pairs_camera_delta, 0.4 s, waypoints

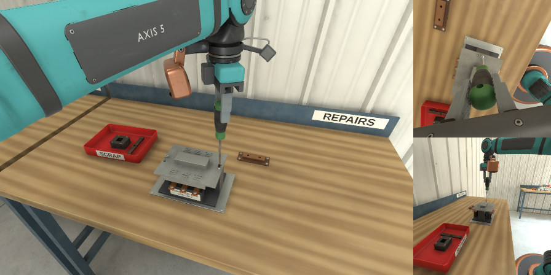R 37 -57 497, 1 81 59, 22 57 -79, 31. Base. Camera 515, -2 -81 -59

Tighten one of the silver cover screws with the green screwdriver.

position x=-1 y=+4 z=-2 rotation rx=+0.9 ry=+41.7 rz=+30.4 grip=-31 | base forward=+0 left=+0 turn_left=+0.0
